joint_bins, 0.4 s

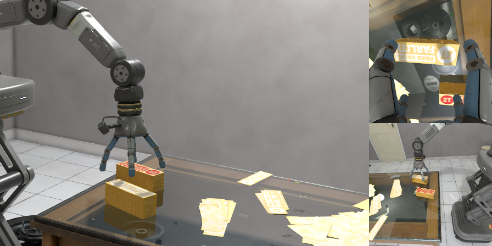R joints 0 68 59 -3 45 -116, 552 -10 100, 12 -4 -99, -46 88 -9, 126, tips 0 -73 123, 73 0 123, 0 73 123, -72 0 123. Torso joints 274. Camera 1223 -1218 554, -40 89 -24, 91 42 6

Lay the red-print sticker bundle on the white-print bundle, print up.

94 111 170 123 105 159 255 128 128 128 128 128 128 128 128 128 128 128 128 128
